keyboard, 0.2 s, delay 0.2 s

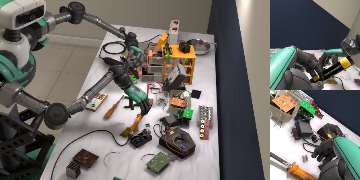R 56 1095 1333, 0 100 0, 94 0 -34, 44, tips 15 17 125, 21 76 125, 4 77 125, -12 78 122, -28 79 109. L 16 1012 1570, -36 39 -85, -79 35 50, 13, tips 15 -31 124, 24 -58 126, 7 -59 126, -10 -43 56, -22 -42 51. Base. Camera 1181, 2 59 80, 100 -4 0

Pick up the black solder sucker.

L> a2 r1 w1 k3 q5 j5 x13
